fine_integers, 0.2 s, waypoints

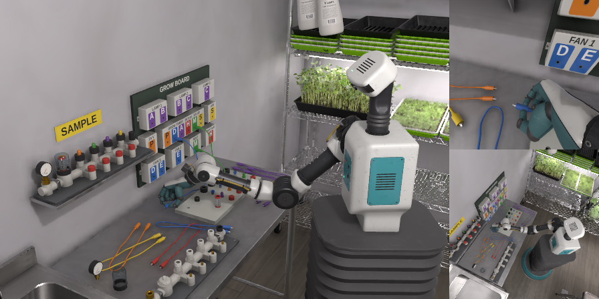R 678 -267 35, 27 43 -86, 85 -52 1, 1, tips 18 34 106, 19 56 108, 7 43 65, -10 40 58, -21 40 53. Base. Camera 428 1309 975, 2 -92 -40, -100 -2 0
67846,-26730,3486,-24520,-13773,-6679,73,1778,3409,10625,1852,5637,10795,658,4327,6454,-955,4020,5825,-2096,3972,5255,0,0,0

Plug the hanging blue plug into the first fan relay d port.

67849,-26731,5884,-24512,-13770,-6667,28,1800,3940,10383,1964,5012,10463,656,4425,6350,-1038,4103,5689,-2085,4065,5191,3,3,1
